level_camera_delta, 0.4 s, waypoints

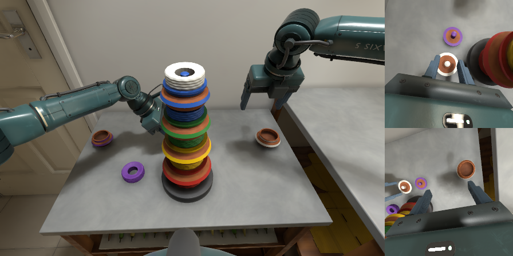R 189 298 428, 1 96 29, 100 -1 2, 87. L -57 428 451, 59 81 3, 4 1 -100, 42. Base. Camera 493, 0 67 74, 100 0 0

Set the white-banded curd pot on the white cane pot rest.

R577623543504528501500 L500500500 B500500500
